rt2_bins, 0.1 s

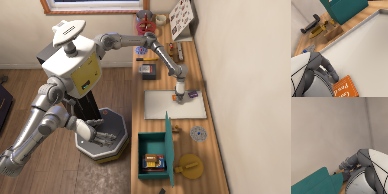R 492 -270 1333, 44 65 -62, 87 -47 14, 104, tips 9 -10 133, 25 112 135, 7 113 135, -11 113 131. L 616 358 872, -3 -2 -100, -52 85 0, 35, tips 14 -16 125, 17 -86 127, 7 -47 80, -11 -44 71. Base. Camera 841 -523 2194, -28 48 -83, 87 50 0

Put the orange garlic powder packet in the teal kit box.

0 128 128 128 128 128 128 0 128 128 128 128 128 128 128 128 128 128 128 128 128 128 128 128 128 128 182 128 128 128 128 128 128 128 128 128 128 128 128 128 128 128
